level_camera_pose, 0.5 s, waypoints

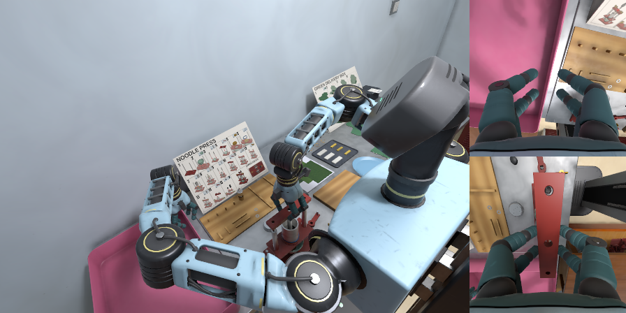R 73 596 458, 1 100 -1, 58 -1 -81, 25, tips 18 -19 130, 19 22 131, -19 21 131, -19 -20 130. L -306 657 515, 0 100 0, 71 0 71, 28, tips 18 22 131, 19 -22 131, -19 -23 131, -19 23 131. Base. Camera 832, -11 61 79, 98 17 0
R518649364501600499558499419025t500500500i500500500m500500500r500500500 L424664379500600500571500571028t500500500i500500500m500500500r500500500 B500500500

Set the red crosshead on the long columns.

R518650364501600499558499419011t500528485i500457472m500457472r500541474 L424664379500600499571500571029
